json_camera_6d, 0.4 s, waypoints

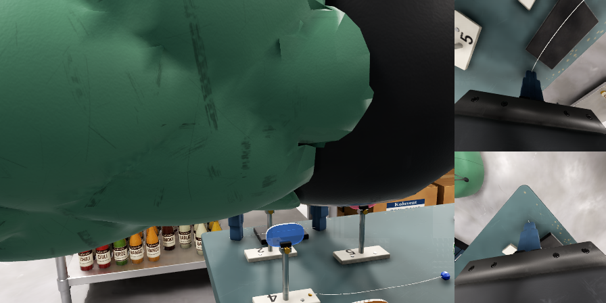R 17 151 691, 4 98 21, 35 -21 91, 0. L 178 139 718, 4 98 21, -56 -15 82, 0. Camera 1004, -4 -98 -21
{"right": {"position": [0.017, 0.151, 0.691], "rotation": [-0.937, -0.032, 0.348, 0.347, -0.209, 0.914], "gripper": 0.000}, "left": {"position": [0.178, 0.139, 0.718], "rotation": [-0.830, 0.151, -0.538, -0.557, -0.149, 0.817], "gripper": 0.000}}

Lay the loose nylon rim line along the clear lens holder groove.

{"right": {"position": [-0.001, 0.030, 0.642], "rotation": [-0.990, 0.137, 0.026, -0.004, -0.217, 0.976], "gripper": 0.000}, "left": {"position": [0.166, 0.019, 0.671], "rotation": [-0.921, -0.170, -0.350, -0.316, -0.201, 0.927], "gripper": 0.000}}
